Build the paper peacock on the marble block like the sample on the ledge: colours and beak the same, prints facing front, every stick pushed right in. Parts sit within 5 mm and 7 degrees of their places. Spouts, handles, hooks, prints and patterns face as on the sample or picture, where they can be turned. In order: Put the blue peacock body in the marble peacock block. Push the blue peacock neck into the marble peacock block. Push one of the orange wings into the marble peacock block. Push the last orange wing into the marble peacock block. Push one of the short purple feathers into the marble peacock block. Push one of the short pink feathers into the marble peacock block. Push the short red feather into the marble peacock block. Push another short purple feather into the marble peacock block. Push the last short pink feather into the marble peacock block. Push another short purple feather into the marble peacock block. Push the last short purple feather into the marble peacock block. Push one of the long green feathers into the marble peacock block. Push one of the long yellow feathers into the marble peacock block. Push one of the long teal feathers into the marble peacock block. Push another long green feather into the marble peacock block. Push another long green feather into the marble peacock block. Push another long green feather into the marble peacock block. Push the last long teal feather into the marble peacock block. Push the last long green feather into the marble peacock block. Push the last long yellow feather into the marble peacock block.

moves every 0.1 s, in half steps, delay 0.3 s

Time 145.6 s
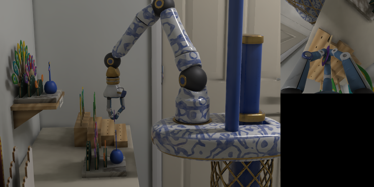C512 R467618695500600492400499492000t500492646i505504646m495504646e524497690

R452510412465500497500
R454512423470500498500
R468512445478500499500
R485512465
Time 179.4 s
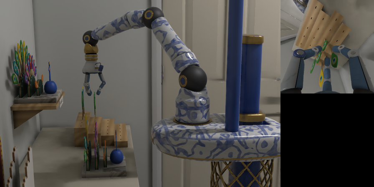C512 R442596724501599490400500492032t500477647i520512646m479512646e514510702

R503544500t500505500i496498500
R502534501t500505500i496497500m504498500e495514514
R502524501t500505500i496497500m504498500
R502512501t500505500i496497500m504498500
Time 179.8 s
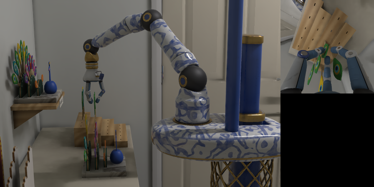C512 R442606724501599490400500492020t500483647i516509647m484510646e512512704

Rt500505500i496498500m504498500
Rt500505500i495498500m504497500
R502500501t500500499i499500500m504497500
Rm504497500
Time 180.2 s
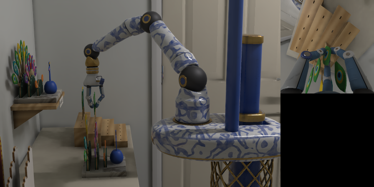C512 R442610725501599490400500492010t500489647i512507647m488508646e511514706

R501498498m505496499
R501482498t500510496i491493495m507495495
R501466498t500523488i475485482m521487483
R502454494t500532478i465479467m531481469
